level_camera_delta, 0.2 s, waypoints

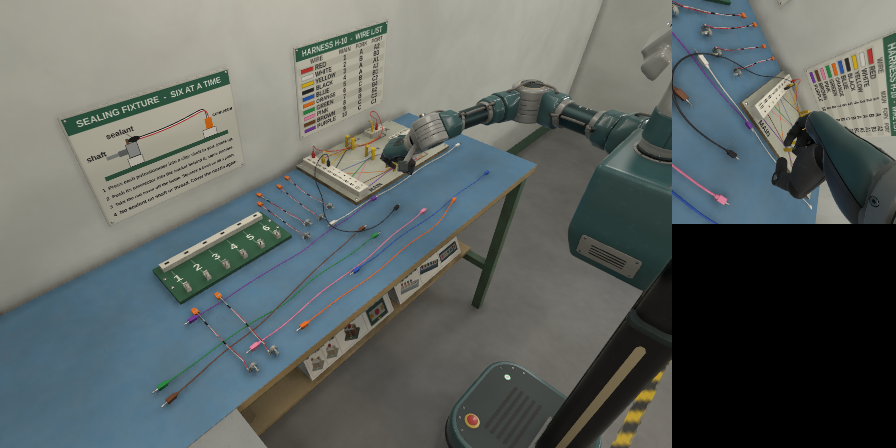R 180 667 1019, 25 91 32, -78 0 62, 9, tips 17 30 107, 18 64 108, 7 44 74, -10 40 66, -21 39 60. Base. Camera 1608, -1 65 76, 100 1 0

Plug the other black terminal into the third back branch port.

R501525498t500500500i500500500m500500499r500500500l500500499 B500500500
